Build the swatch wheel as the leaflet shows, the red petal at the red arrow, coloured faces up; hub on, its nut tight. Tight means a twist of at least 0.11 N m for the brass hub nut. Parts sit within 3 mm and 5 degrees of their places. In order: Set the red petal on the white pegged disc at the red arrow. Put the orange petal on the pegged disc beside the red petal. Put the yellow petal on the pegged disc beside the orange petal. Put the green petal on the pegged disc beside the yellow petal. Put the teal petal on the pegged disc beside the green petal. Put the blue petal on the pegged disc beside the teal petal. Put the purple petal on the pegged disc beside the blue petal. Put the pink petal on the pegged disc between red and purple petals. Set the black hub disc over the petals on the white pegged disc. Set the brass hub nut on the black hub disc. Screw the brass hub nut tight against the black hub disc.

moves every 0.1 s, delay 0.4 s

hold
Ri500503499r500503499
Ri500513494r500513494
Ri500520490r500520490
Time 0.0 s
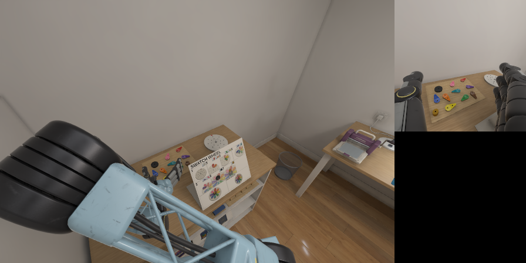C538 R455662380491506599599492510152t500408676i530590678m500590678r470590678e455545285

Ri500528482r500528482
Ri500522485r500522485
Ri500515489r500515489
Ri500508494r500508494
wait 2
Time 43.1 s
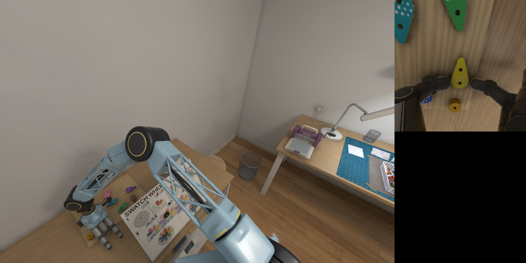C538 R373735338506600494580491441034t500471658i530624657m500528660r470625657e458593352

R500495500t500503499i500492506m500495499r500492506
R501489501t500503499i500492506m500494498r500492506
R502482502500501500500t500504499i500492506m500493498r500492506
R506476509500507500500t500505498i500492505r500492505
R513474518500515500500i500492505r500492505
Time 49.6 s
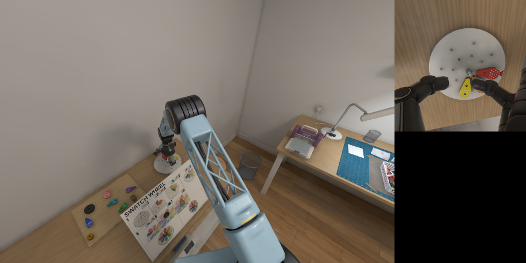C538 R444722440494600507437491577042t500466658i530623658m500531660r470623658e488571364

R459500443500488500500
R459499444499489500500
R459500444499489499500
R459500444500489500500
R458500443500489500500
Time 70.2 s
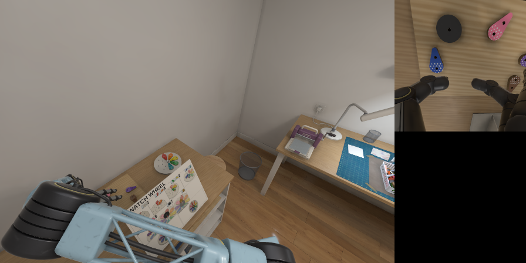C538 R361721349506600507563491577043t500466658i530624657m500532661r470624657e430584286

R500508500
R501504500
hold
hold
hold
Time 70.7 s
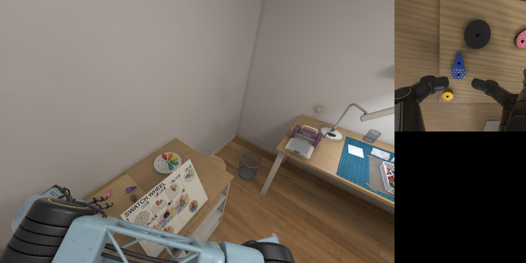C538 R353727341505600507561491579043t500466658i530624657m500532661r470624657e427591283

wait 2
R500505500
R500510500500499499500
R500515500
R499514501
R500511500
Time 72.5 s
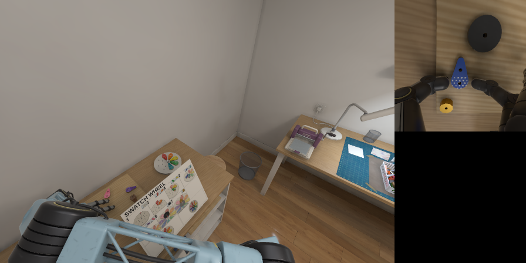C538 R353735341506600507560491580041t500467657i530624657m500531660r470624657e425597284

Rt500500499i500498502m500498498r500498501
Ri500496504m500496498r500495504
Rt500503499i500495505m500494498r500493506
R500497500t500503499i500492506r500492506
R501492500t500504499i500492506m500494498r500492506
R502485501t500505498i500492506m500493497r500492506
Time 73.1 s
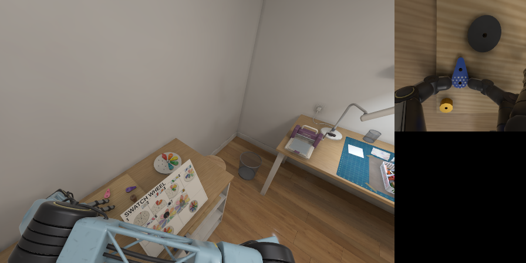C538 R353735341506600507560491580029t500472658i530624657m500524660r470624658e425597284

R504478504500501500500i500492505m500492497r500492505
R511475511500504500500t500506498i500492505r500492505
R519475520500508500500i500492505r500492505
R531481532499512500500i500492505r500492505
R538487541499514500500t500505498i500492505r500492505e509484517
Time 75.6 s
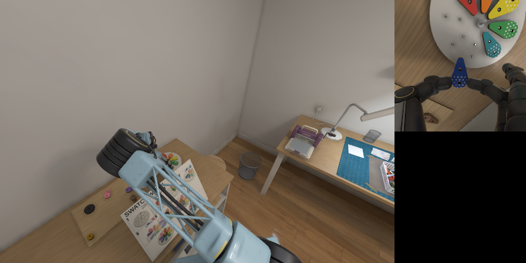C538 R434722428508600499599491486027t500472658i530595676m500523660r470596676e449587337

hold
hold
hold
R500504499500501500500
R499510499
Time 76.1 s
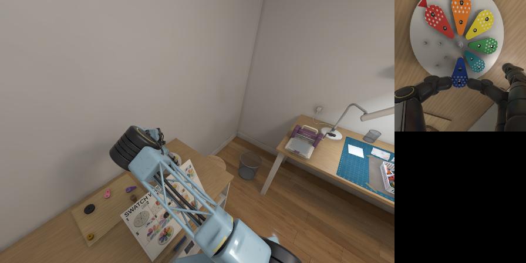C538 R439723434508600498597491478027t500472658i530595676m500523660r470596676e451589341

R499513500500501500500
R500512501
R501510500
R500508500
R500507500
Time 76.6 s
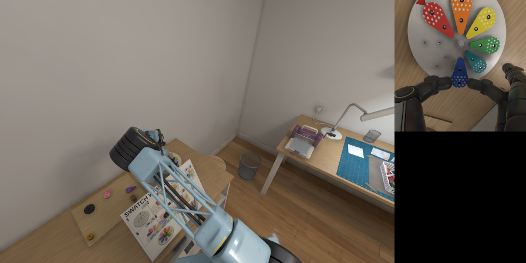C538 R439726434508600498597491477027t500472658i530595676m500523660r470596676e451590342

R500506500
R501506499
R500506500
hold
hold
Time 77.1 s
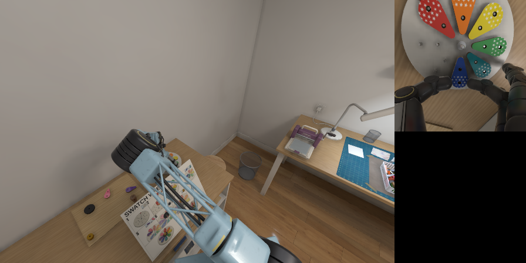C538 R439730434508600498597491477027t500472658i530595676m500523660r470596676e451594343

hold
Rt500503499m500493497r500499500
R501500500t500501500m500498499
R501499500t500499500m500501500r500501500
Rr500501500
R500496500t500498500m500502500
R500493500m500502500
R499486499500499500500t500496500i500506497m500505500r500505497
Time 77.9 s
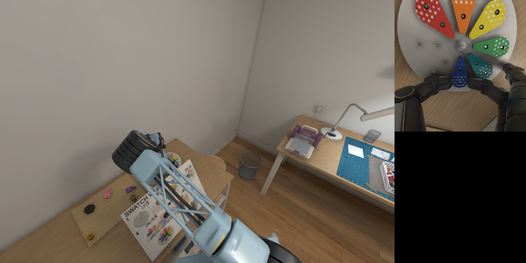C538 R439732434509600498597491477027t500472658i530595676m500523660r470595676e450595343

R497481497500496500500t500494500i500516491m500507500r500515491
R490479492500489500500t500495500i500517491r500517490
R481481486500479500500t500497500i500516490r500518488
R471488477500468500500i500514490r500515489e493483480
R464493471500460500500i500512491r500511491e492484478
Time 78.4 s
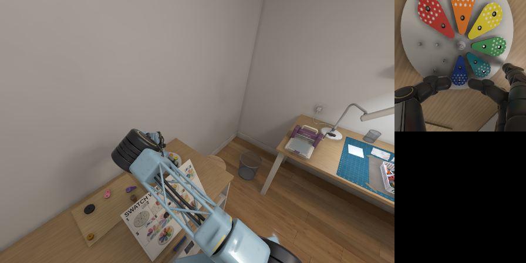C538 R439728434509600498597491478034t500470658i530597675m500527661r470598675e451591342

R460497467500455500500i500509493r500507494
R459498467500452500500r500504497
R458500466500452500500
R457500466500452500500i500501499
R458500466500452500500i500502498
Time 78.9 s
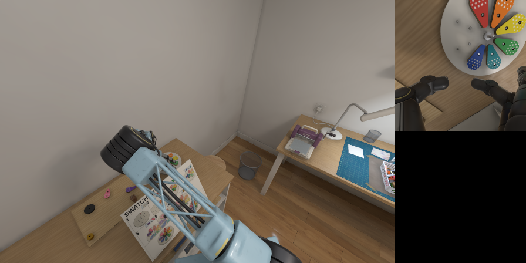C538 R428722425508600502598492520042t500466658i530620661m500531661r470621660e449584335

R458499467500452500500
R460499468500453501500
R461500469500456501500i500503497
R468503475500464501500
R476507481499473500500
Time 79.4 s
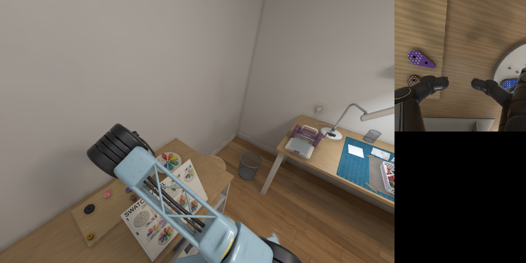C538 R407721408505600508549491587042t500466658i530623659m500531661r470625657e448577327

R487513489499484500500
R494515495499493501500
R499513498500498501500
R500508500
R500504500
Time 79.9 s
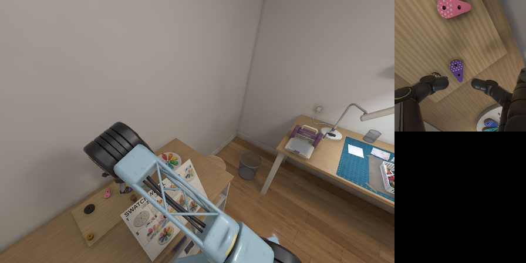C538 R389722395499600509481491598042t500466658i530622659m500531661r470625657e448575326

hold
R501500500
hold
hold
R500505501
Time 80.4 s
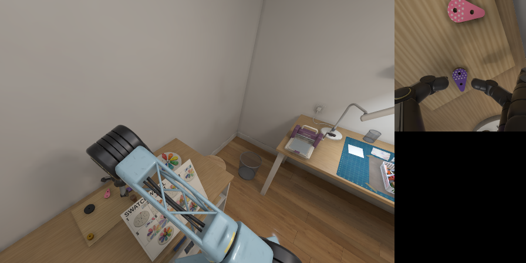C538 R388728393498600508475491596042t500466658i530622659m500531661r470625657e447578327

R500510501500501500500
R500514501
R500513501
R501511500
R501508500
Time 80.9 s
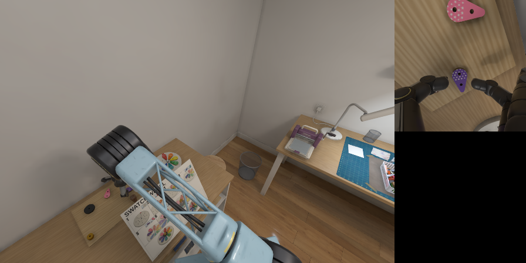C538 R388729393498600508475491596042t500466658i530622659m500531661r470625657e447579328

hold
R500501500
hold
hold
Rt500505500i500502498m500496499
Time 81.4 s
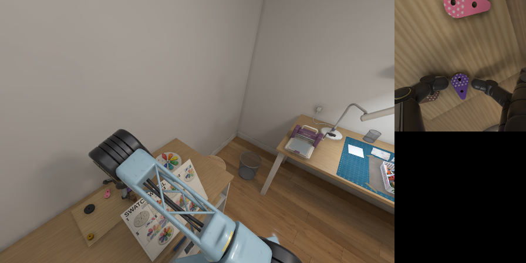C538 R388735393498600508476491597042t500466658i530622659m500531661r470625657e445583329

Rt500508500m500492499
Rt500511500m500489500
Rt500501499m500498499
Rt500497500m500499500
Rt500498499m500497498r500499501
Rt500501499i500499500m500495498r500496503
Ri500497502r500494505
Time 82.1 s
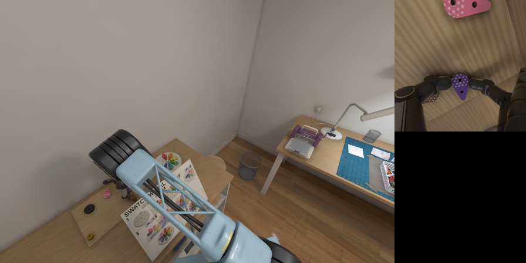C538 R388735393498600508476491597029t500473658i530621660m500525660r470625657e445583329

Rt500503499i500497503m500495499r500494505
Rt500504499i500498501m500495499r500492506
R500498500i500499501m500494498r500492506
R501495500t500505499i500496503m500493498r500492506e499497496
R501489501t500505498i500492505m500492497r500492505
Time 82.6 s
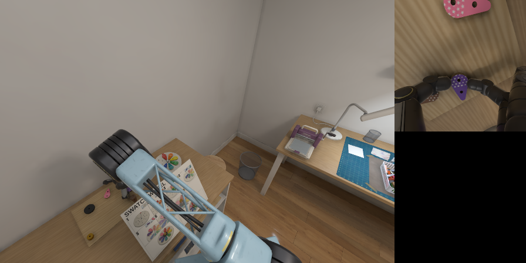C538 R388735393498600508476491597029t500471657i530616665m500523659r470620661e445583329

R502481502t500506498i500495504r500492505
R507476508i500497502r500492505
R515475517500499500500m500491496r500492505
R525478529500498500500
R534484541499497500500
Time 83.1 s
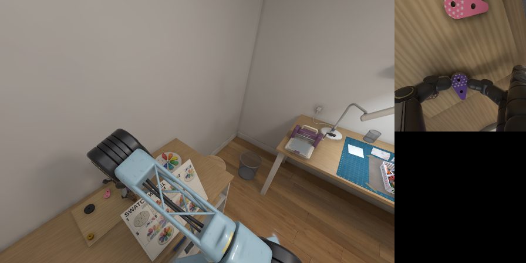C538 R388732394498600508476491597028t500471658i530609670m500523660r470609669e446582328

R541490548499497500500
R544496552500497500500
R545499552500497500500
R545500553500497500500
R543501551500497500500
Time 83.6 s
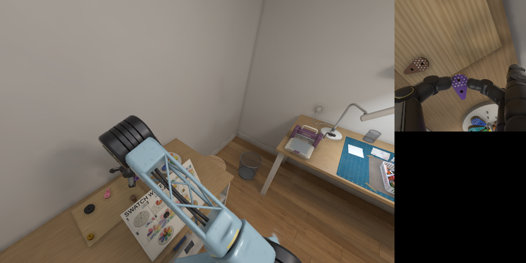C538 R399722407497600508473491596028t500472658i530606672m500523660r470600675e453574334

R539503545
R530504535501498500500
R520504523
R511502512
R505500505500500500500
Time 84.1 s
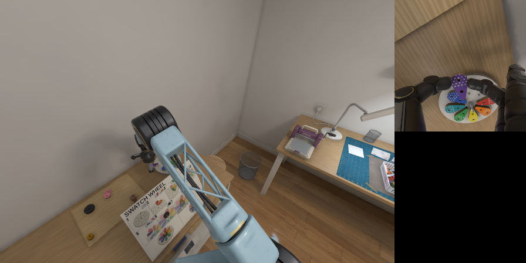C538 R421721433497600508467492594028t500472658i530606672m500523660r470599675e467576351

hold
hold
hold
hold
hold
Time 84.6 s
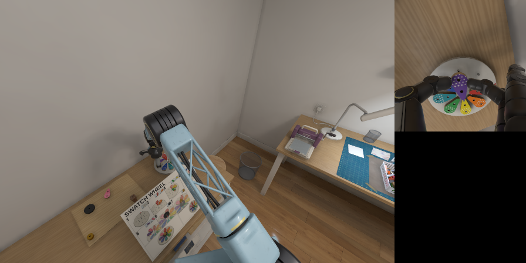C538 R429723442497600508466492594028t500472658i530606672m500523660r470599675e473579359

R499505500500502500500
R498511501500504500500
R499515501
R500513500
R501510500
R500508500
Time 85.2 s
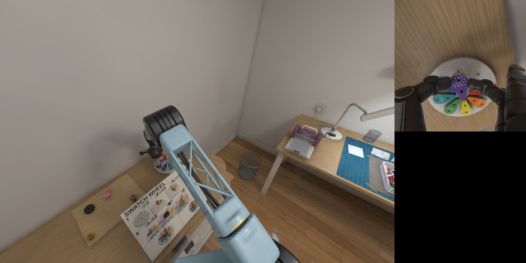C538 R428724442497600508468491594028t500472658i530606672m500523660r470599675e473580359

R501508500
R501507500
R500506500
R500505500
hold
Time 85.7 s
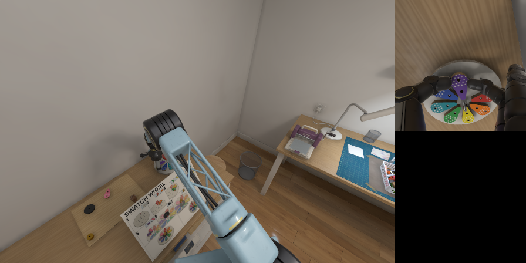C538 R428730442497600508469492595028t500472658i530606672m500523660r470599675e472584360

R500501500
hold
hold
R500500500t500503499i500501499m500495498
Rt500500501i500501500m500499500
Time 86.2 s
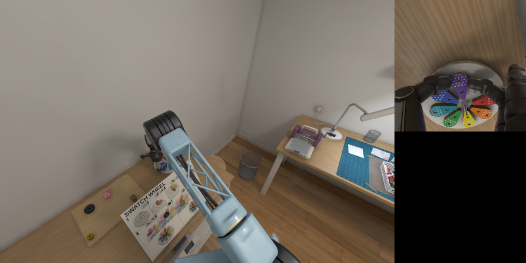C538 R428732442497600508469491595028t500472658i530606672m500523660r470600675e471586361

R500499500t500499500i500501500m500501500
hold
R501496499t500498500m500502500
R501492499t500497500i500505497m500505500r500507496
R502485498500499500500t500494500i500509494m500508500r500512492
R502481495500496500500t500496500i500507495r500518488
R496480489500488500500i500507494r500516488
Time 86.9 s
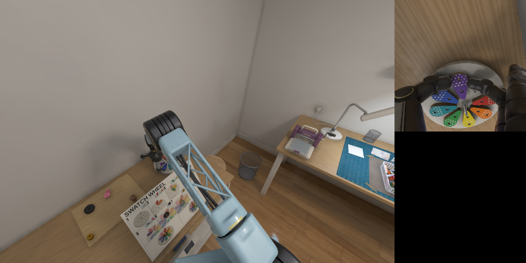C538 R428732442497600508469491595029t500471658i530606672m500524660r470599675e471585360

R487481482500478500500i500505496r500513490
R475488472500465500500i500507495r500508493e502486494
R464493465500455500500i500514488r500505496e501490495
R456498458500450500500i500511491
R452499457500448500500
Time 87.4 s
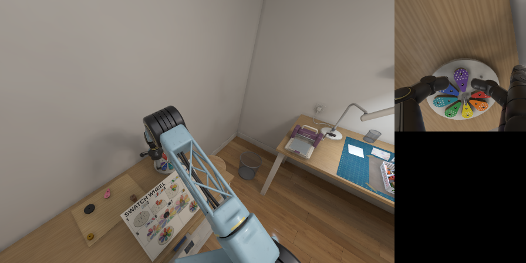C538 R427724439496600508459491591042t500467658i530612668m500531660r470617663e474577358

R450500457499448500500
R448500458499451500500
R447499459500460500500
R447500458500470500500
R446500458500482500500i500500499r500501499
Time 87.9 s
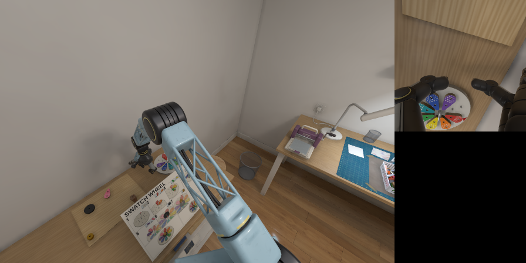C538 R407721420492600503405491531042t500466658i530624657m500532660r470624657e473575356

R446500460500492501500
R447500461i500501499
R450500463i500505496
R458503469i500505496
R468507477i500503497
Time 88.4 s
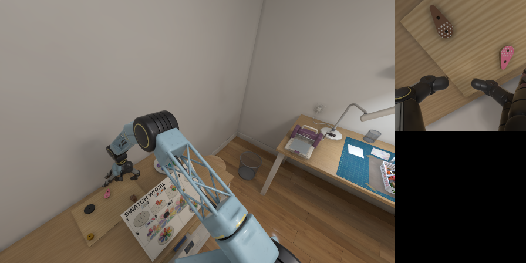C538 R383721400492600498403492477042t500466658i530624658m500532660r470624657e465581352

R481511488
R491514496
R497512500i500503498
R499508500
R499503500i500502498
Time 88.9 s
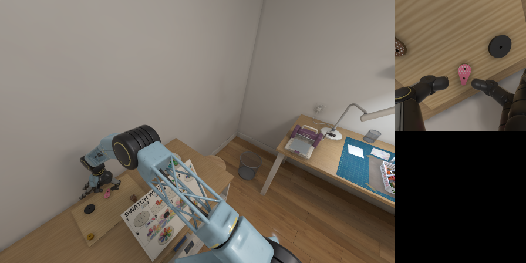C538 R360723384492600498403492476042t500466658i530625657m500532660r470625656e452589342

hold
hold
hold
hold
R501506501499500500500
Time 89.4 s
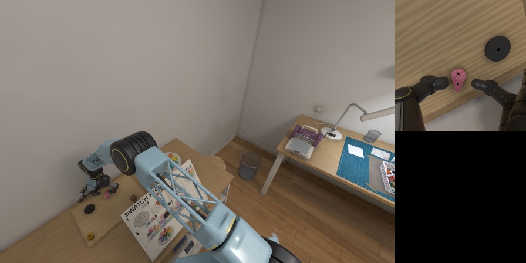C538 R357728382492600498403491476042t500466658i530625657m500532660r470625656e450594342

R502512501
R502516501
R501514500
R501511500
R500507500
R500503500
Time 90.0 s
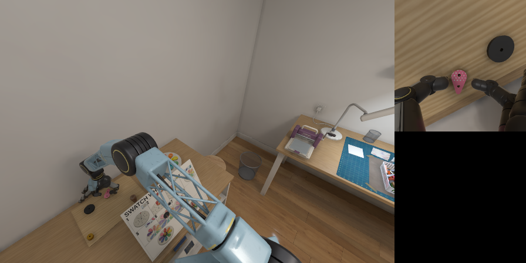C538 R358731383491600497403491476042t500466658i530625657m500532660r470625656e450595342

hold
R501500500
hold
hold
Rt500505500m500496500
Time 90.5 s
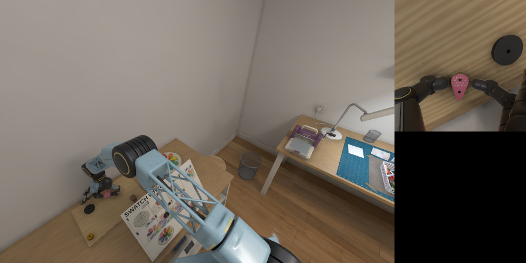C538 R358735383491600497403491476042t500466658i530625657m500532660r470625656e449599343

R500500500t500508500m500493500
Rt500511500m500490500
Rt500504500m500495500
Rt500502500m500495500
Rt500498499i500499501m500497498r500499501
Rt500500498i500495505m500495497r500494505
Ri500493506r500493506
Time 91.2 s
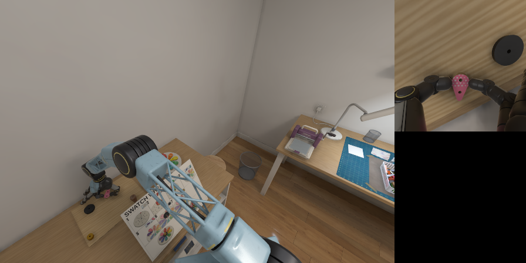C538 R358735383491600497403491476029t500473658i530625657m500525661r470625656e449599343

R501498500t500503499i500493506m500495499r500493506
R502495498i500493506m500494498r500492506
R505489497t500504499i500492506r500492506
R508481496t500505498i500493505m500492497r500492506
R515475501i500494504r500492505
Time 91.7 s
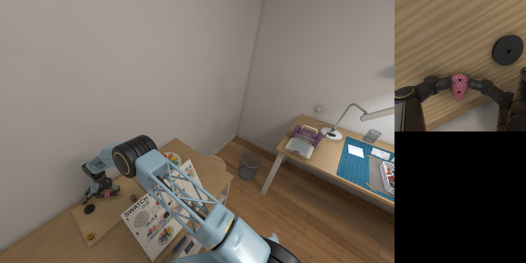C538 R358735383491600497403491476028t500472657i530620661m500523659r470620661e449599343

R525474507i500494504r500492505
R537478517500502499500i500493504r500492505
R547484526500507500500i500494504r500492505
R554491534499516500500i500495503
R556496539499526500500i500495502r500496502
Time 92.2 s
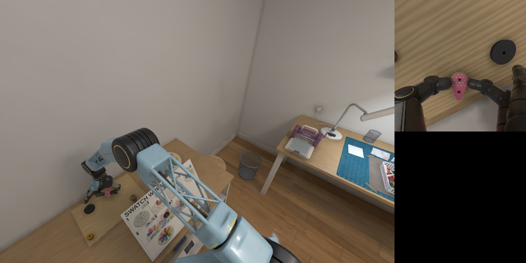C538 R363727382491600498403491476027t500472658i530610668m500523660r470608669e452591343

R555498541499536499500i500498501
R553500542500543499500i500498501e510487501
R550499545500546499500i500496502r500499500e506492500
R547500547500547499500i500497501r500498501e503498501
R544500551500548499500e501505504
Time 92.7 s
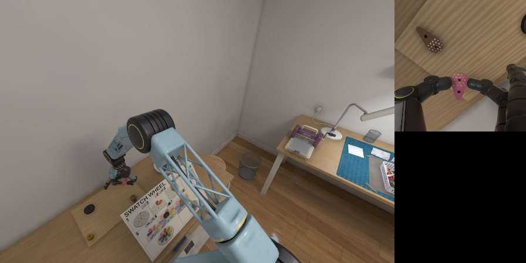C538 R390722400491600500401491510027t500472658i530601674m500523660r470599675e466575349

R541501554500548499500i500498501r500497501e499511506
R537501557500548499500i500496501r500498500e496519509
R534501559500548500500e495524510
R528501557501545500500e495529512
R522503551501540499500
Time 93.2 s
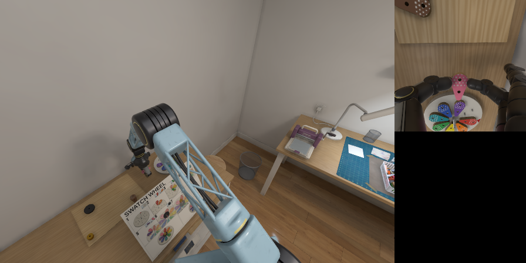C538 R411721422494600506435492576027t500472658i530598675m500523660r470597676e468573351

R513504539501532499500
R506504525501521500500
R501502513501511500500
hold
R499501501501501500500
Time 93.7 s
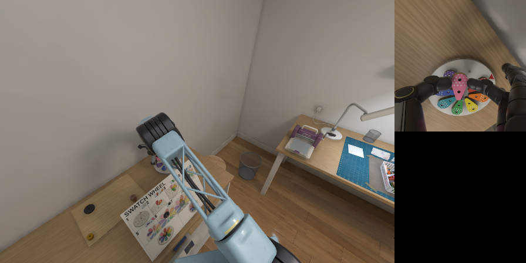C538 R426722451501600508512492599027t500472658i530594676m500523660r470595676e466590358

R500500500
hold
hold
hold
R500505500
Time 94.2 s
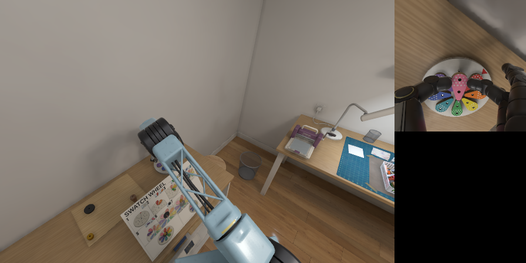C538 R426723455502600508522491597027t500472658i530594676m500523660r470595676e466593359

R499510500500499500500
R499514500
R500512500
R501511500
R501509500
R500507500
